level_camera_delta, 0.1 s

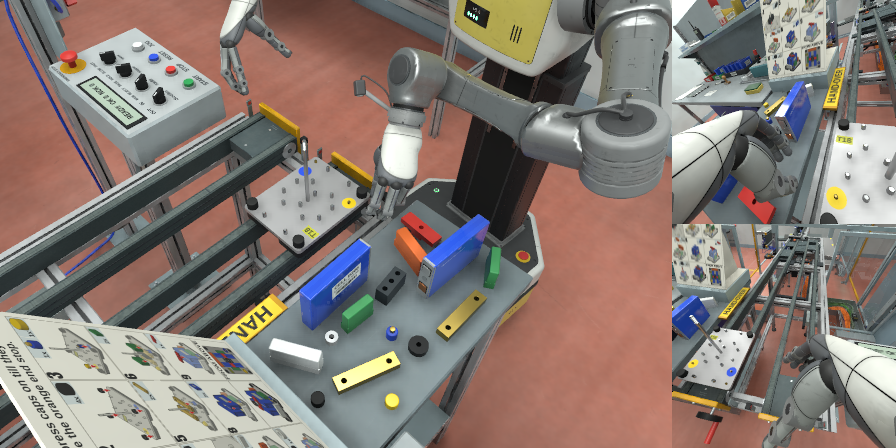R -145 642 926, 49 85 -19, -74 29 -60, 104, tips 9 -10 133, 25 112 135, 7 113 135, -11 113 131. L 73 723 641, -21 98 0, 0 0 100, 29, tips 15 -28 134, 26 -73 136, 7 -74 135, -11 -44 70. Base. Camera 815, 0 78 63, 100 0 0

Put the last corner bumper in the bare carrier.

R500500500500500500500 L512482451500493500501t500500500i500500500m500500500r500500500 B500500500
